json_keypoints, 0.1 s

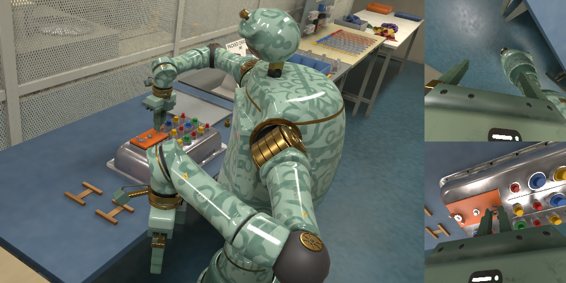R 358 -288 142, -1 0 -100, -58 -82 0, 15. L 294 383 211, 0 0 -100, 0 -100 0, 110. Base. Camera 280 1041 839, -8 -87 -48, -99 1 15
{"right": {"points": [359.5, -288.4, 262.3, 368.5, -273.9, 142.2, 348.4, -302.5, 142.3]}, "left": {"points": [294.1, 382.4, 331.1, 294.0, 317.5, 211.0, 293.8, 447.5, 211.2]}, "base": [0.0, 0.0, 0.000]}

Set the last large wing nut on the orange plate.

{"right": {"points": [360.8, -289.4, 260.9, 368.2, -277.2, 140.8, 351.3, -301.2, 141.0]}, "left": {"points": [294.0, 382.3, 331.1, 293.9, 317.5, 211.1, 293.7, 447.5, 211.2]}}
